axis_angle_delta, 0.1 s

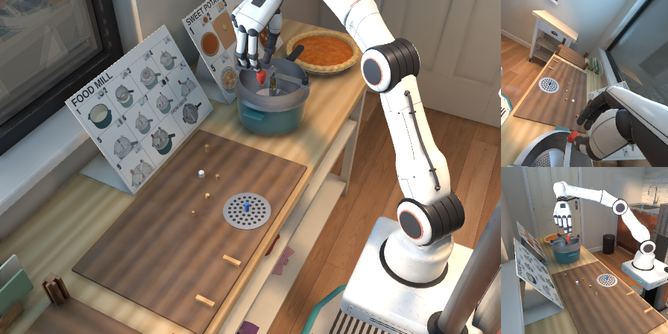R 600 -189 252, 0 -1 -100, 30 95 0, 23, tips 22 44 177, 34 89 178, 9 89 178, -14 56 86, -30 54 77. Camera 67 851 999, 34 -63 -70, -88 -47 -1

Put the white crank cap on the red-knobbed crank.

position: 0.8 3.9 0.1; rotation: 0.12 0.22 0.97 0.6; gripper: 2.3; thumb: 0.0 0.1 0.0; index: 0.0 0.0 0.0; middle: 0.0 0.0 0.0; ring: 0.0 0.1 0.6; little: 0.0 0.1 0.4
